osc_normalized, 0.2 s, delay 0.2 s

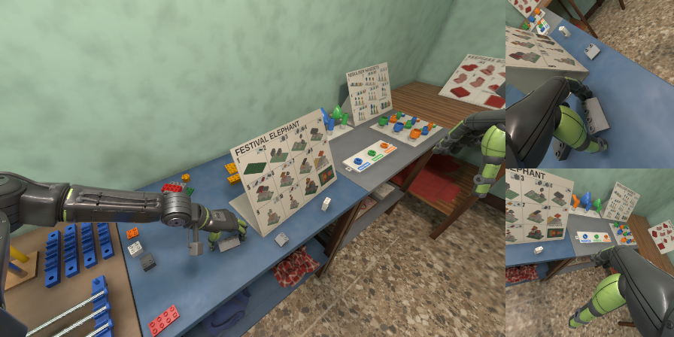R 451 -308 356, -1 0 -100, 100 1 -1, 96, tips 15 -12 123, 21 106 124, 4 106 125, -13 107 122, -28 104 102. L 424 145 18, 1 0 -100, -56 83 -1, 80, tips 15 1 124, 24 -94 126, 7 -94 125, -10 -40 66, -21 -39 60. Base. Camera 106 14 596, 75 13 -65, 17 -99 0

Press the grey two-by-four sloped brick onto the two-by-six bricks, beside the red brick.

[0.000, 0.000, 0.000, 0.000, 0.000, 0.000, -1.00, 0.000, 0.000, 0.000, 0.000, 0.000, 0.000, 0.000, 0.000, 0.000, 0.000, 0.000, 0.000, 0.000, 0.000, 0.000, 0.000, 0.000, 0.000, 0.000, 0.000, 0.000, 0.04, 0.000, 0.000, 0.000, 0.000, 0.011, 0.001, 0.000, -0.021, 0.001, 0.000, 0.000, 0.000, 0.000, 0.000, 0.000, 0.000, 0.000, 0.000]
